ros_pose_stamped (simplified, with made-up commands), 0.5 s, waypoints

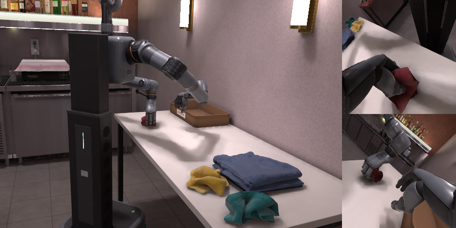R 299 -349 937, 16 27 -95, 50 81 31, 38, tips 17 20 124, 26 74 125, 6 74 125, -15 74 121. L 259 -155 837, 23 15 -96, 82 50 27, 27, tips 16 -25 124, 25 -68 125, 6 -68 125, -14 -66 121. Base. Camera -1388 -1015 1367, 89 38 -25, 40 -91 4
right_pose: {position: {x: 0.2986, y: -0.3485, z: 0.9367}, orientation: {x: 0.269, y: 0.950, z: 0.153, w: 0.039}}
right_gripper: {position: 0.0380}
right_thumb: {thumb_x: 0.0166, thumb_y: 0.0197, thumb_z: 0.1236}
right_index: {index_x: 0.0260, index_y: 0.0740, index_z: 0.1247}
right_middle: {middle_x: 0.0056, middle_y: 0.0743, middle_z: 0.1250}
right_ring: {ring_x: -0.0150, ring_y: 0.0742, ring_z: 0.1209}
left_pose: {position: {x: 0.2591, y: -0.1555, z: 0.8370}, orientation: {x: 0.484, y: 0.864, z: 0.122, w: 0.067}}
left_gripper: {position: 0.0267}
left_thumb: {thumb_x: 0.0164, thumb_y: -0.0248, thumb_z: 0.1243}
left_index: {index_x: 0.0254, index_y: -0.0679, index_z: 0.1252}
left_middle: {middle_x: 0.0056, middle_y: -0.0679, middle_z: 0.1249}
left_ring: {ring_x: -0.0143, ring_y: -0.0664, ring_z: 0.1213}
base: {forward: 0.0000, left: 0.0000, turn_left: 0.000}

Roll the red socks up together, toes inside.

right_thumb: {thumb_x: 0.0167, thumb_y: 0.0203, thumb_z: 0.1236}
right_index: {index_x: 0.0258, index_y: 0.0736, index_z: 0.1246}
right_middle: {middle_x: 0.0056, middle_y: 0.0739, middle_z: 0.1249}
right_ring: {ring_x: -0.0149, ring_y: 0.0743, ring_z: 0.1209}
left_pose: {position: {x: 0.2517, y: -0.1599, z: 0.8372}, orientation: {x: 0.486, y: 0.866, z: 0.102, w: 0.055}}
left_gripper: {position: 0.0436}
left_thumb: {thumb_x: 0.0172, thumb_y: -0.0156, thumb_z: 0.1234}
left_index: {index_x: 0.0263, index_y: -0.0754, index_z: 0.1248}
left_middle: {middle_x: 0.0056, middle_y: -0.0752, middle_z: 0.1248}
left_ring: {ring_x: -0.0153, ring_y: -0.0758, ring_z: 0.1212}
